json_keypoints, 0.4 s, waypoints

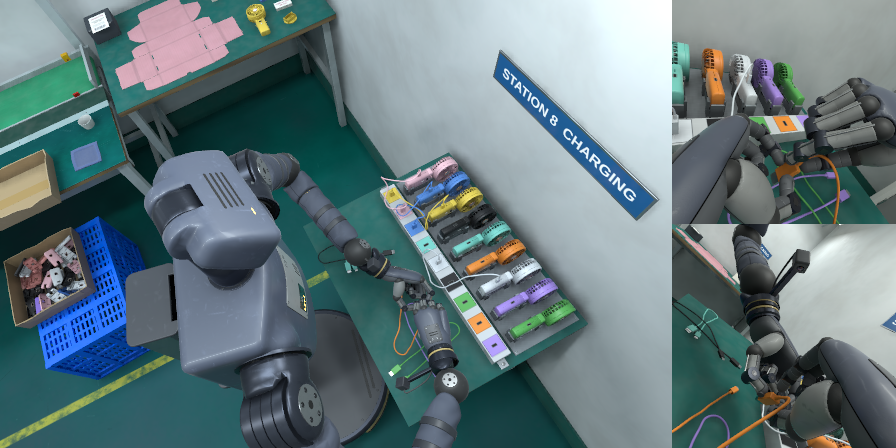R 375 -34 122, 14 57 -81, -5 82 57, 8, tips 15 30 125, 16 63 126, 6 44 74, -10 40 66, -22 39 60. L 375 -24 95, 4 -85 -53, -100 -6 2, 4, tips 19 -33 106, 18 -59 108, 7 -45 62, -10 -43 56, -22 -42 51. Base. Camera 234 -307 1224, -1 47 -88, 96 -25 -14
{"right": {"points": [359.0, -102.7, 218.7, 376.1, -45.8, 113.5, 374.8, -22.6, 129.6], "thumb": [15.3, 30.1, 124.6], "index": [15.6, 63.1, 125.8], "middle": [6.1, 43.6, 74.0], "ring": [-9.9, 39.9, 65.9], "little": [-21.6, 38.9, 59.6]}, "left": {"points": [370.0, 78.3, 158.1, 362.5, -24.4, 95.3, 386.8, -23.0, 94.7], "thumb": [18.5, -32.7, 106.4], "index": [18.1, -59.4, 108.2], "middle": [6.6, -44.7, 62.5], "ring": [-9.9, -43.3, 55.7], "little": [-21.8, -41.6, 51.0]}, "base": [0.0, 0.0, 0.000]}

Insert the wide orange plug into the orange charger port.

{"right": {"points": [357.9, -97.2, 210.0, 375.0, -40.4, 104.8, 373.7, -17.3, 120.8], "thumb": [15.2, 30.4, 124.1], "index": [15.4, 63.1, 125.8], "middle": [6.0, 43.6, 74.2], "ring": [-9.9, 40.5, 64.9], "little": [-21.3, 38.8, 59.6]}, "left": {"points": [370.4, 78.6, 158.0, 365.0, -24.0, 95.1, 385.0, -22.8, 94.7], "thumb": [18.5, -38.8, 103.3], "index": [19.4, -52.3, 104.2], "middle": [6.6, -44.7, 62.4], "ring": [-9.9, -43.5, 55.4], "little": [-21.2, -40.8, 51.3]}}
